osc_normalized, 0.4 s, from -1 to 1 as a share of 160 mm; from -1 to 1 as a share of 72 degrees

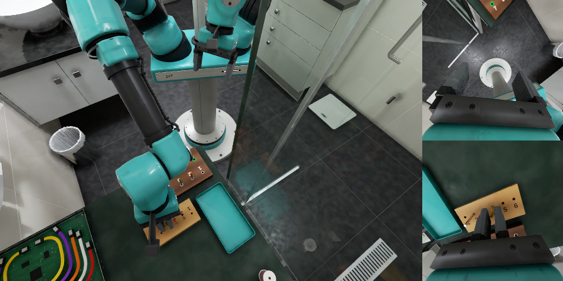R 791 -173 61, 30 6 -95, 22 -97 1, 12. L 420 0 228, 28 -19 -94, -50 -87 3, 86. Camera 890 -66 630, -50 7 -86, 13 99 0

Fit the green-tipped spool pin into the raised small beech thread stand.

[-0.215, 0.067, 0.269, -0.001, 0.007, 0.052, 0.75, 0.000, 0.000, 0.000, 0.000, 0.000, 0.000, -0.83]
